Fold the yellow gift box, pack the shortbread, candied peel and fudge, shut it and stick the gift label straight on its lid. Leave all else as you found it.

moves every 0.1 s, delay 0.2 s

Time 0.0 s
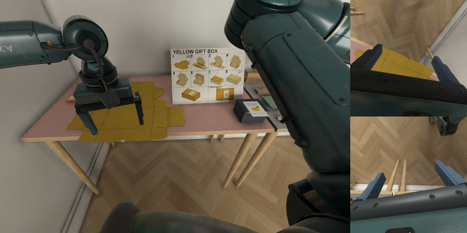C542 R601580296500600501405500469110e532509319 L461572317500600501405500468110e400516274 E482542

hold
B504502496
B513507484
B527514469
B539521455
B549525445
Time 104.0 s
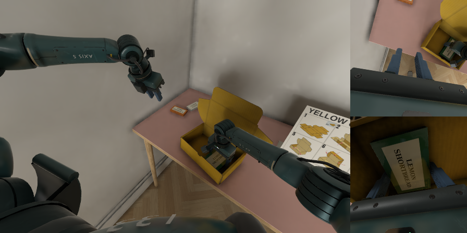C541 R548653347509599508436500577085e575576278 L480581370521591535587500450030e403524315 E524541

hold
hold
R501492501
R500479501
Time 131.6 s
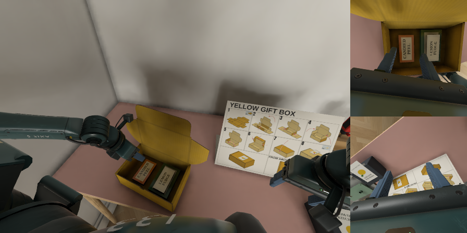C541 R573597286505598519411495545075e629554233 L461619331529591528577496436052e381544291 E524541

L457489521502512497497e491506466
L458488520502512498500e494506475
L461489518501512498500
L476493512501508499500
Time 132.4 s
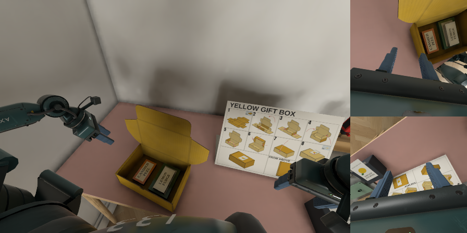C541 R573597285504598520410495544075e630553229 L434612343541588521556494418049e373547268 E524541

B499500501
B494499510
B484497527
B473495546
R499499498500500499500 B465494558
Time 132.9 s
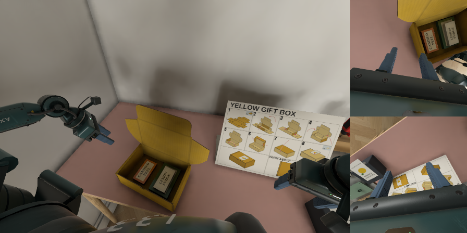C541 R573597285504598520410495544075e630553229 L434612343542588521556493417049e373547268 E524541

B462493563
B464493559
B471494549
B480496534
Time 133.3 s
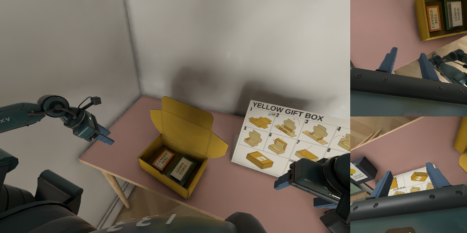C541 R573597285505598519410496544075e630553230 L434612343542588521556493417049e374547269 E524541

B492499515
hold
hold
hold
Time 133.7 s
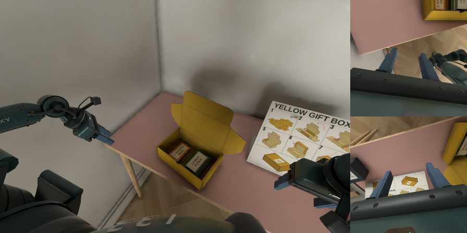C541 R573597285505598520410496544075e630553230 L434612343542588521556493417049e374547269 E524541

hold
hold
hold
R495496512501493500494 L513494514501507498497
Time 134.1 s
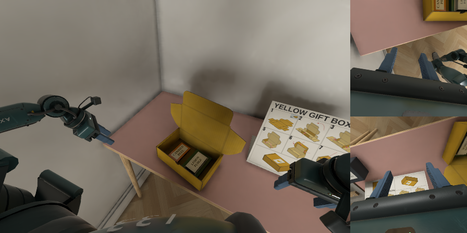C541 R573597285505598519410496544075e630553230 L434612343542588521556493417049e373547269 E524541

R491493523503485499488 L526488527501515496496
R489491529504481499500 L532486535501518496500
R489492528504481499492 L531487535502518496497
R488491527504482499500 L531486533502518496500
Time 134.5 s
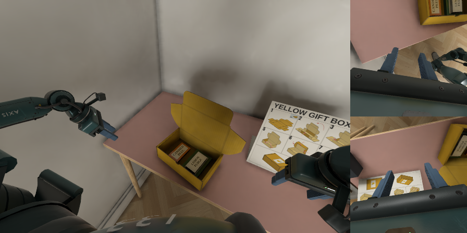C541 R571596290503598522406495534064e629553233 L439609349546587517547493412045e375546277 E524541

R488491527504482499494 L530486532502518495500
R488491528504482499500 L531486534502519495500
R488491528504481500494 L531486534502519495495e535490543
R489491527503482500500 L530486532502518496500
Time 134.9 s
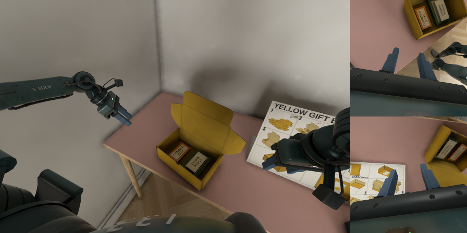C541 R566592301498596528400495508050e626552241 L452603363554584506521493403042e384542297 E524541

R489491526503482499494 L529485533502518496500
R488491526504482499500 L529487533502518496500
R488493527504482499497 L530488533502517496497
R492500528503485499500 L532495528502514496500
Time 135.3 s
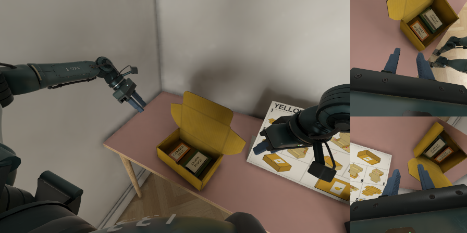C541 R561588313490595531402496480038e623551249 L465597377559580492493495400037e400539315 E524541

R495510528503488500500 L534505523502511497500
R500525529502493500500 L537519516
R504534528 L538526509501502500500
R504525518 L524520505
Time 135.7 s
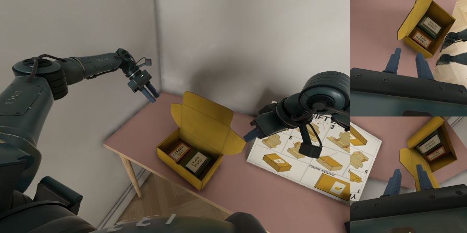C541 R557588325484593532409498459035e619552255 L478595389561577480472498404034e424542329 E524541

R502510507 L508508502
R500500500
hold
L500500501500500500500
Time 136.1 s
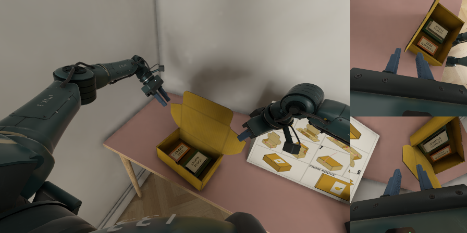C541 R558598333483593533410498457035e616556258 L489603391560577479470499405034e435547331 E524541

hold
hold
R500499501
hold
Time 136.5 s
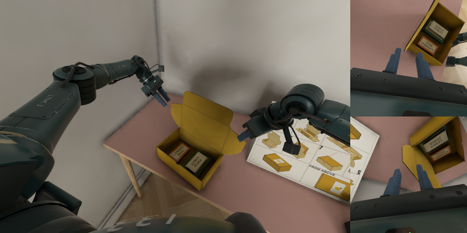C541 R558598332483593533410499457035e616556258 L489603392560577480470499405034e435548331 E524541

hold
hold
R498511503500499499500 L508509498500499499500
R497522506500498499489 L515518495500499498490
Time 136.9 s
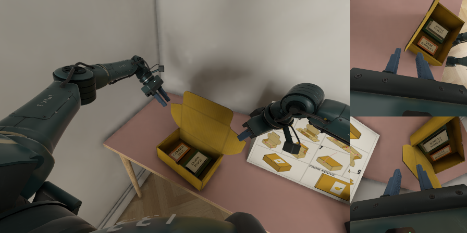C541 R558598333483593533410499457035e616556258 L489603392560577480470499405034e435548332 E524541

R496526508500500500500 L517521493500498498500
R496522506500501500481 L513518494500498499475
R496512502501502500500 L506510495500497500500
R496504499501503500485 L500504495500497500466
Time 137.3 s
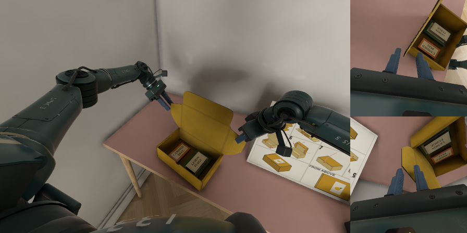C541 R556605335483593533410499456024e614559259 L493608390562576481471499404034e435550331 E524541

R495503496501504499500 L496501494501497499500e481494497
R495504495501506498500 L494501492501495499500e474492494
R492503492502509497500 L493501489503491497500e463492490
R490504491504513495500 L492501490505487496500
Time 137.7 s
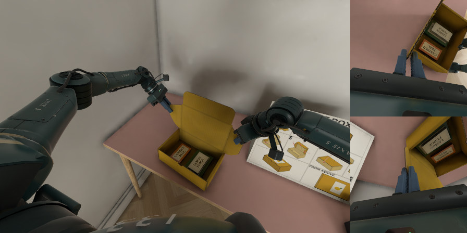C541 R554607335484592535409499459002e613561260 L495611388563575483475500403009e431550330 E524541

R489504491505515495500 L491502488505485495500
R489504492505515496500 L492502488504484495500
R489504492505515496500 L493502487503484495500
R488504493505515496500 L495503487503485494500
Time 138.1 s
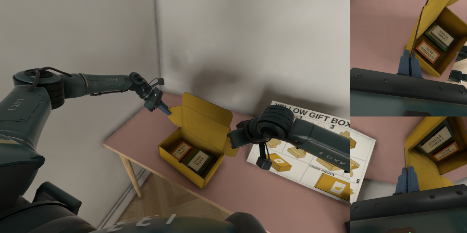C541 R550608332494590543403506475002e612562261 L492611382569572498490507401002e415547325 E524541

R488505494506514496500 L496503487503485494500
R488505494506514497500 L497503487503485493500
R489505495506514498500 L498503488502486493500
R489505495507514498500 L500503489502486493500
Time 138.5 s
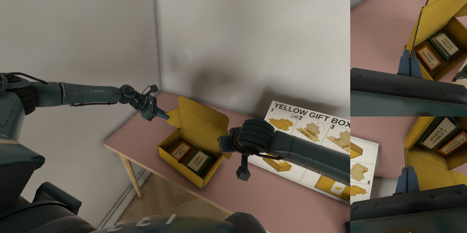C541 R546609329508586550401512497002e607565264 L490613377573566519514513402002e403547317 E524541

R490505496507515498500e482505513 L501503490502485493500
R490504497507516499500e481498516 L502503490501485493500
R491504499507517500500e480495517 L502502490500484493500
R491504500507517501500e479495516 L502502490499484492500e508489507
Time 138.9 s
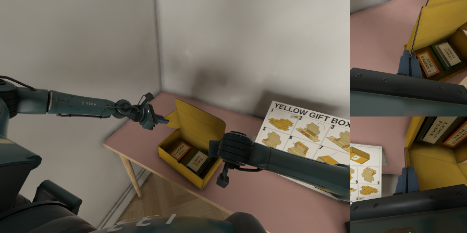C541 R542611327522580556403513519002e600568269 L490615372573557538537514408002e398545313 E524541

R491505500508517501500e479495515 L503503491499484492500e504503503
R491505500508517501500e477495515 L503504492499484492500e501513501
R492505501508516501500e478497513 L503503492499484492500e502516500
R492505500508515501500e478496512 L503503492499484492500e503518501
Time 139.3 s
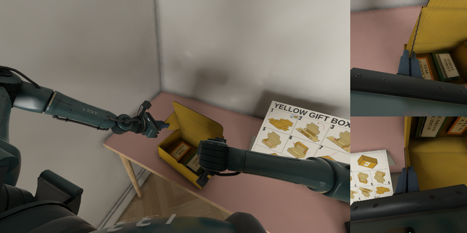C541 R538612326535575557410508544002e592567275 L490617368568549555559509420002e401541316 E524541

R493505499509514500500e478494512 L503504493500487492500e502521500
R493505499509512499500e478494511 L501505493502489491500e501522498
R494506499510510498500e479495509 L500505494502491491500e501522498
R494506498510509498500e479495509 L501505494503491491500e503522498
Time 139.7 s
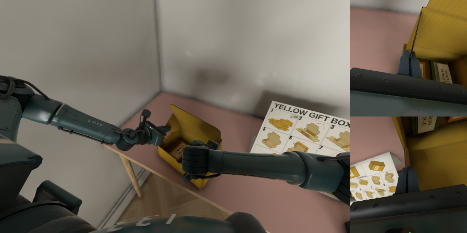C541 R535614326546569556422500563002e583565280 L492618365559541569576501435002e402548316 E524541

R495508497510506495500e478495508 L500507496505494491500e503522498
R495510495510502492500e475494508 L497509496507498492500
R495511494511501491500e475498506 L496510497509500492500
R495512494511501491500e472500505 L496511496509500492500
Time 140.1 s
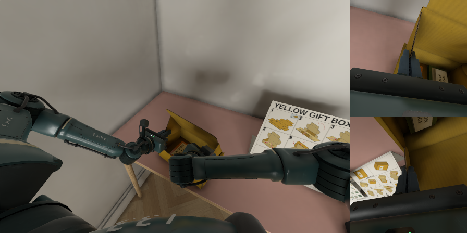C541 R532617326555560559430494571002e574562284 L492621363555529578583494444002e403558316 E524541

R496513495511501491500e470501504 L497512497509500492500
R496511496510500491500e472503502 L498511497508500492500
R498507497506500494500e481503501 L498507498505500495500
R499502499
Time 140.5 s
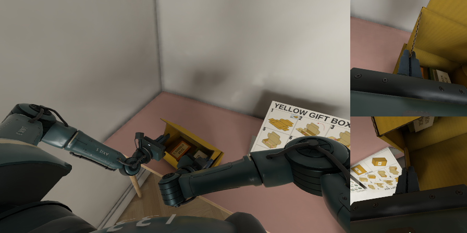C541 R530622323561543566430491571002e563562286 L491626361558509581582492443002e407567315 E524541

L500500499
hold
R500500500501500499516 L500500499499500500500
hold
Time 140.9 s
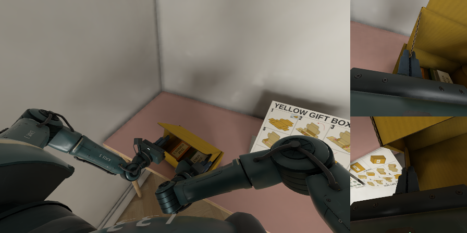C541 R530624322563537568429491570002e558562286 L490627361558503581581492442002e408570315 E524541

hold
hold
hold
L500500500
R500500500
